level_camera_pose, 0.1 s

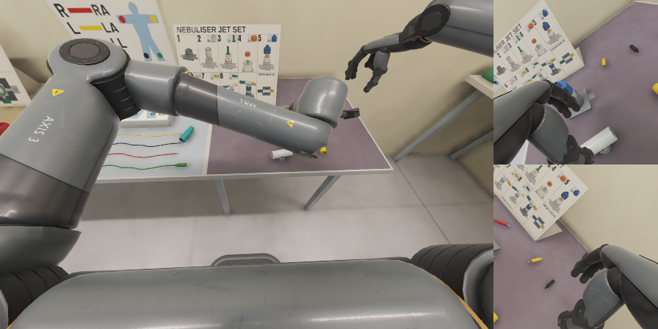R 342 268 493, 0 100 0, -29 0 96, 58, tips 17 10 123, 27 83 125, 6 84 125, -13 40 67. L 124 372 362, 0 100 1, 23 1 -97, 61, tips 16 -8 123, 27 -86 125, 6 -86 125, -13 -40 67. Base. Camera 484, 0 82 57, 100 0 0
R586567373500600500471500596058t500500500i500500500m500500500r500500500 L531593340500600501523501403061t500500500i500500500m500500500r500500500 B500500500

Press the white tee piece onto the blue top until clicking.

R585567373501600500471500596057t499499500m500501500 L531600340500600501523501403061m500501500
